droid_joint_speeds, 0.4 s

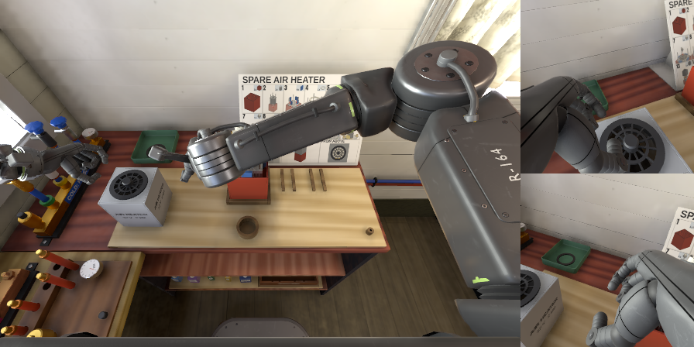R joints 99 6 -106 111 43 -63 135, 442 168 1039, 0 53 -85, 100 -1 0, 18, tips 14 18 90, 14 61 91, 6 37 62, -8 33 55, -18 33 50. L joints 111 95 -123 108 115 -35 8, 456 372 1011, 1 -57 -82, -100 -1 0, 18, tips 14 -18 91, 14 -61 92, 6 -36 62, -8 -34 55, -18 -32 50. Torso joints 769. Base. Head 0 53. Camera 127 3 1431, 61 0 -80, 0 -100 0

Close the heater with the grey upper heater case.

[-0.47, -0.41, 0.12, -0.66, -0.24, 0.05, -0.22, 0.77, 0.000, 0.000, 0.000, 0.000, 0.000, 0.000, 0.000, 0.000, 0.000, 0.000, 0.000, 0.000, 0.000, 0.000, 0.000, -0.08, -0.07, -0.10, -0.39, 0.54, -0.06, -0.65, 0.78, 0.000, 0.000, 0.000, 0.000, 0.000, 0.000, 0.000, 0.000, 0.000, 0.000, 0.000, 0.000, 0.000, 0.000, 0.000, -0.002, 0.000, 0.000, 0.000, 0.00, 0.00]
